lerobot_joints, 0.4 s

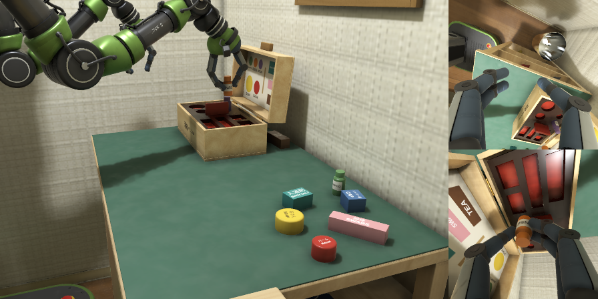R joints -23 25 90 -18 -71 -145, 664 5 178, 15 14 -98, -98 18 -13, 18, tips 0 -19 145, 12 17 146, -12 16 146. L joints 8 -2 133 -6 -91 -173, 458 282 192, 0 -1 -100, 96 29 0, 45, tips 0 32 145, 12 -31 146, -12 -31 146. Torso joints 634. Base. Camera 263 -1071 397, 32 88 -34, 94 -34 0
{"right_j1.pos": -23.3, "right_j2.pos": 25.5, "right_j3.pos": 90.4, "right_j4.pos": -18.5, "right_j5.pos": -71.0, "right_j6.pos": -144.6, "right_grip.pos": 14, "right_thumb_x.pos": 0.0, "right_thumb_y.pos": -18.5, "right_thumb_z.pos": 144.6, "right_index_x.pos": 11.5, "right_index_y.pos": 16.5, "right_index_z.pos": 146.4, "right_middle_x.pos": -11.5, "right_middle_y.pos": 16.3, "right_middle_z.pos": 146.2, "left_j1.pos": 7.6, "left_j2.pos": -1.7, "left_j3.pos": 132.8, "left_j4.pos": -5.9, "left_j5.pos": -91.2, "left_j6.pos": -172.6, "left_grip.pos": 36, "left_thumb_x.pos": 0.0, "left_thumb_y.pos": 31.9, "left_thumb_z.pos": 145.2, "left_index_x.pos": 11.5, "left_index_y.pos": -30.5, "left_index_z.pos": 146.5, "left_middle_x.pos": -11.5, "left_middle_y.pos": -30.5, "left_middle_z.pos": 146.4, "t1.pos": 633.8, "forward.pos": 0.0, "left.pos": 0.0, "turn_left.pos": 0.0}

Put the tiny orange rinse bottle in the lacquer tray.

{"right_j1.pos": -28.0, "right_j2.pos": 29.9, "right_j3.pos": 83.3, "right_j4.pos": -18.9, "right_j5.pos": -68.9, "right_j6.pos": -143.0, "right_grip.pos": 2, "right_thumb_x.pos": 0.0, "right_thumb_y.pos": -12.2, "right_thumb_z.pos": 142.5, "right_index_x.pos": 11.5, "right_index_y.pos": 10.5, "right_index_z.pos": 144.4, "right_middle_x.pos": -11.5, "right_middle_y.pos": 10.4, "right_middle_z.pos": 144.3, "left_j1.pos": 7.6, "left_j2.pos": -1.7, "left_j3.pos": 132.8, "left_j4.pos": -5.8, "left_j5.pos": -91.2, "left_j6.pos": -172.7, "left_grip.pos": 36, "left_thumb_x.pos": 0.0, "left_thumb_y.pos": 32.0, "left_thumb_z.pos": 145.2, "left_index_x.pos": 11.5, "left_index_y.pos": -30.6, "left_index_z.pos": 146.4, "left_middle_x.pos": -11.5, "left_middle_y.pos": -30.6, "left_middle_z.pos": 146.3, "t1.pos": 633.8, "forward.pos": 0.0, "left.pos": 0.0, "turn_left.pos": 0.0}
